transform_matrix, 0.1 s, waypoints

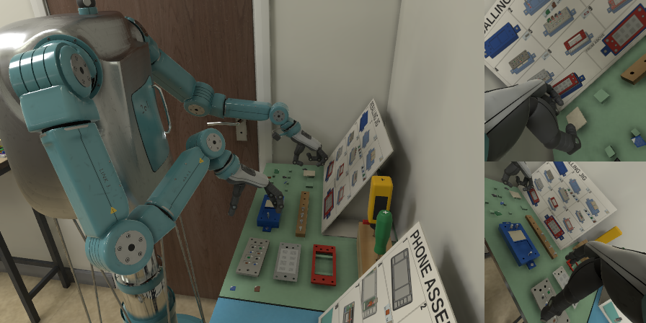R 357 -81 118, 0 0 -100, 100 9 0, 96, tips 15 -12 123, 21 106 124, 4 106 125. L 575 278 36, 2 0 -100, -97 26 -2, 28, tips 16 -17 107, 16 -77 108, 6 -43 74. Base. Camera 328 -820 624, 1 89 -45, 100 -4 -6
right matrix: -0.085 0.996 0.002 0.357 0.996 0.085 -0.001 -0.081 -0.001 0.002 -1.000 0.118; gripper: 0.096; thumb: 0.015 -0.012 0.123; index: 0.021 0.106 0.124; middle: 0.004 0.106 0.125
left matrix: -0.259 -0.966 0.019 0.575 -0.966 0.259 -0.004 0.278 -0.001 -0.019 -1.000 0.036; gripper: 0.028; thumb: 0.016 -0.017 0.107; index: 0.016 -0.077 0.108; middle: 0.006 -0.043 0.074
base: 0.000 0.000 0.000

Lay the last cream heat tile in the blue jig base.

right matrix: -0.085 0.996 0.002 0.357 0.996 0.085 -0.001 -0.081 -0.001 0.001 -1.000 0.118
left matrix: -0.257 -0.966 0.022 0.575 -0.966 0.257 -0.006 0.278 0.000 -0.023 -1.000 0.006; gripper: 0.029; middle: 0.006 -0.044 0.074
